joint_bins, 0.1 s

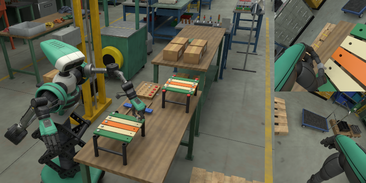R joints -31 62 92 119 64 -110 31, 286 -577 305, 0 1 -100, 70 -72 0, 96, tips 15 -12 123, 21 106 124, 4 106 125, -13 107 122, -28 104 102. L joints 108 2 -88 63 75 -64 35, 617 -136 203, 0 1 -100, -87 50 1, 5, tips 18 -32 106, 18 -60 108, 7 -45 63, -10 -42 56, -22 -42 51. Torso joints 197. Base. Camera 948 -1514 1179, -21 85 -48, 97 23 -2

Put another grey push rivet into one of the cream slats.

128 127 128 128 128 128 128 255 128 128 128 128 128 128 128 128 128 128 128 128 128 128 128 128 127 127 128 128 129 129 0 128 128 128 128 128 128 128 128 128 128 128 128 128 128 128 129 128 128 128
